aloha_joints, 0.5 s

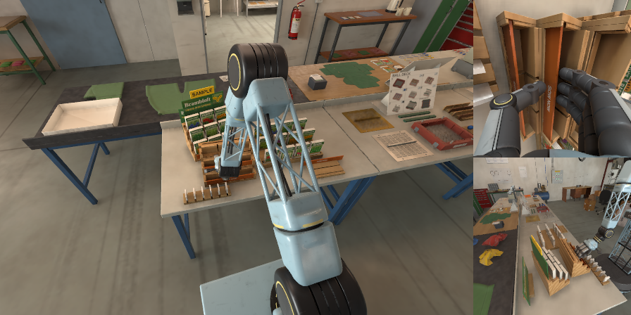R joints 1 50 7 122 16 -36 -11, 765 37 104, 68 -5 -73, 73 -5 68, 21, tips 0 -24 174, 30 22 178, 0 21 178, -30 20 178. Torso joints 630. Base. Camera 16 181 981, 66 -19 -73, -28 -96 0
[0.014, 0.880, 0.124, 2.122, 0.278, -0.626, -0.198, 0.14, 0.000, -0.024, 0.174, 0.030, 0.022, 0.178, 0.000, 0.021, 0.178, -0.030, 0.020, 0.178, 0.630, 0.000, 0.000, 0.000]

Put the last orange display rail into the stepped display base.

[-0.008, 0.792, 0.094, 2.116, 0.329, -0.446, -0.231, 0.07, 0.000, -0.016, 0.172, 0.030, 0.017, 0.177, 0.000, 0.017, 0.177, -0.030, 0.016, 0.177, 0.630, 0.000, 0.000, 0.000]
